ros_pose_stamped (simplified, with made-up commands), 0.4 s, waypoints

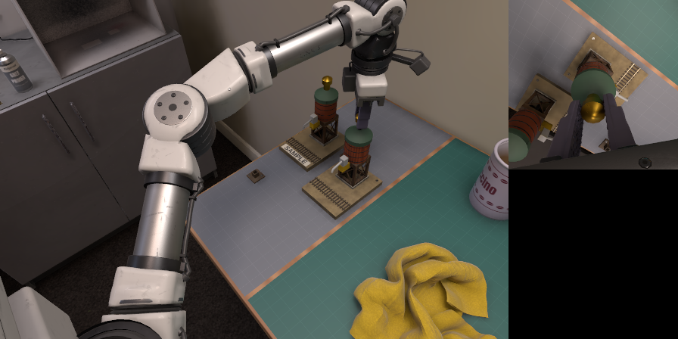R 829 177 202, 0 0 -100, -69 -73 0, 23. Base. Camera 335 -157 699, 36 57 -74, 77 -63 -10
pose: {position: {x: 0.8286, y: 0.1773, z: 0.2023}, orientation: {x: -0.930, y: 0.369, z: 0.000, w: 0.001}}
gripper: {position: 0.0234}
base: {forward: 0.0000, left: 0.0000, turn_left: 0.000}

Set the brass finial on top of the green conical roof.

pose: {position: {x: 0.8282, y: 0.1775, z: 0.2002}, orientation: {x: -0.928, y: 0.372, z: 0.000, w: 0.001}}
gripper: {position: 0.0206}
base: {forward: -0.0001, left: 0.0000, turn_left: 0.000}
